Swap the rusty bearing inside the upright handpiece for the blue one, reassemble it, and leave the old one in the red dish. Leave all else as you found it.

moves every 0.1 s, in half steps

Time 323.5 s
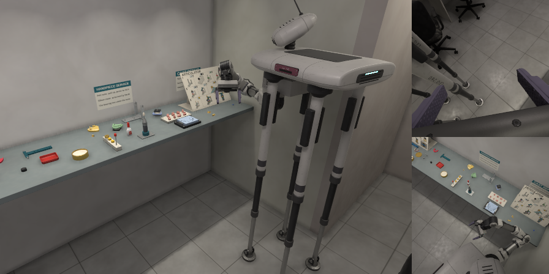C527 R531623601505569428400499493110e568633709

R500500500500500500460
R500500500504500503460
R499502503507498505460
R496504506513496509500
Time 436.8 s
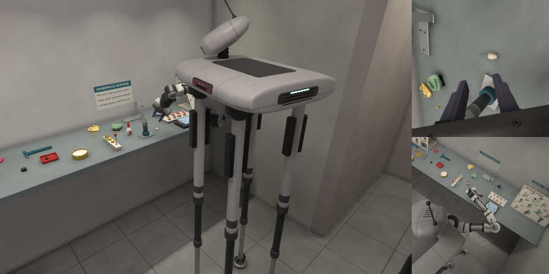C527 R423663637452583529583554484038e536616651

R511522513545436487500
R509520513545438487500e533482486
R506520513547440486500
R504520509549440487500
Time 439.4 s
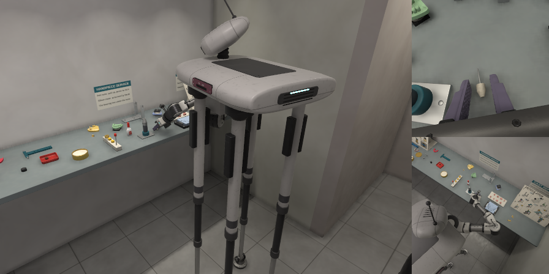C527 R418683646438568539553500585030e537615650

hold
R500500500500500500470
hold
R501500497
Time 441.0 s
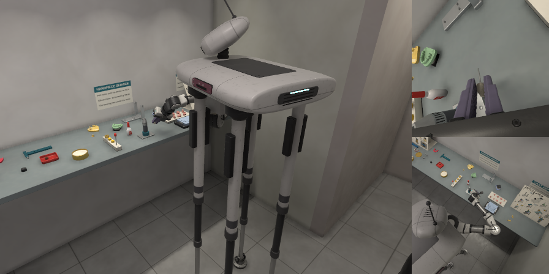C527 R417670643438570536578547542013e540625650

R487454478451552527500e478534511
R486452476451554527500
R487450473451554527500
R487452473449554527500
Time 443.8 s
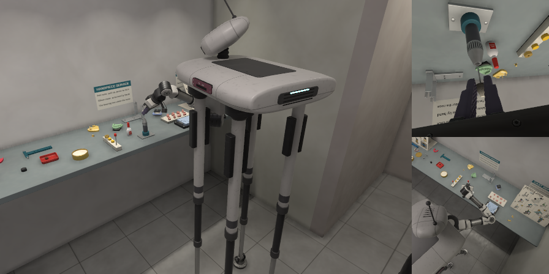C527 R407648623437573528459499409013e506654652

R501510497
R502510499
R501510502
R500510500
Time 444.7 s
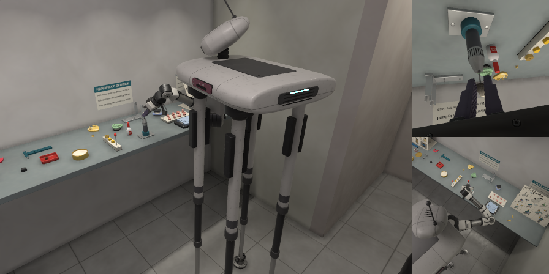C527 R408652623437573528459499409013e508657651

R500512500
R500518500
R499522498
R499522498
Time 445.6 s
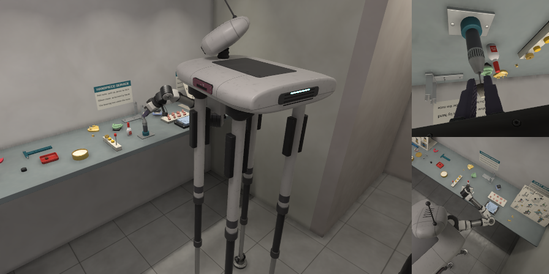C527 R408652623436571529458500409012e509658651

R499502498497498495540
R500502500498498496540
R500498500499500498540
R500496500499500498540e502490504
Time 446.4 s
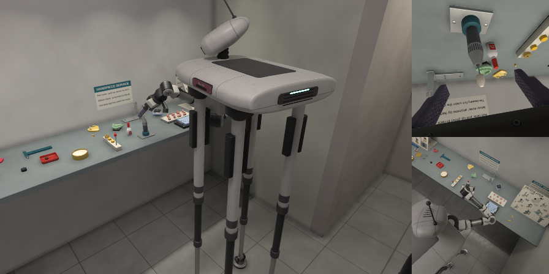C527 R410646622437573528459500409110e508650653

R531426487e522402514
R533432486499500498500e520416508
R528450489e514438502
R520468490e516458501
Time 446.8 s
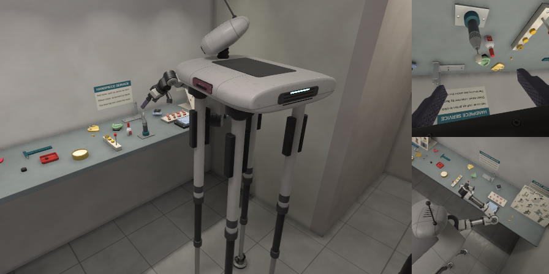C527 R416632619438573528459500409110e512633656

R509484496e513470500
Re506488499
R500502500500500500500
hold
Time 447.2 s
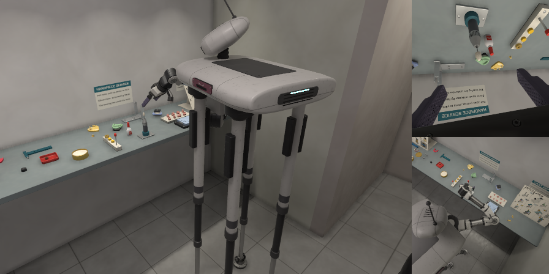C527 R418629619438573528459500409110e514629656

hold
hold
hold
hold
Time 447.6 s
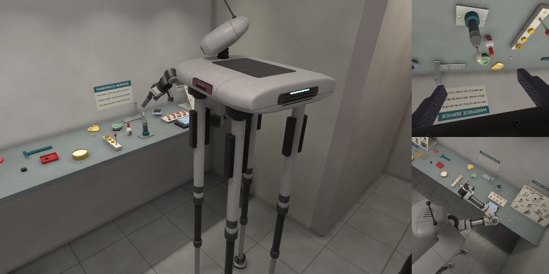C527 R418630619438573528459500409110e514629656

hold
hold
hold
hold
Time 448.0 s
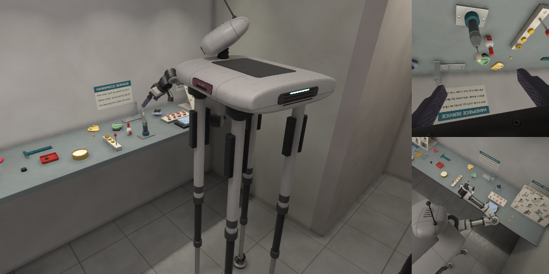C527 R418630619438573528459500409110e514629656

done
